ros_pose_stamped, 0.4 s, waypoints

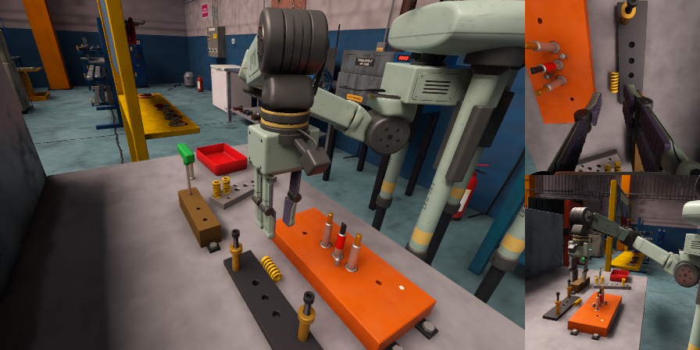R 500 406 123, 0 0 -100, 84 55 0, 30. Base. Camera 497 738 364, 8 -89 -45, -99 -10 3
pose: {position: {x: 0.5003, y: 0.4055, z: 0.1227}, orientation: {x: -0.476, y: -0.879, z: -0.001, w: 0.001}}
gripper: {position: 0.0302}
base: {forward: 0.0000, left: 0.0000, turn_left: 0.000}

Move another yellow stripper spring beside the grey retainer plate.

pose: {position: {x: 0.4987, y: 0.4152, z: 0.0512}, orientation: {x: -0.476, y: -0.879, z: -0.003, w: 0.002}}
base: {forward: 0.0000, left: -0.0001, turn_left: 0.000}
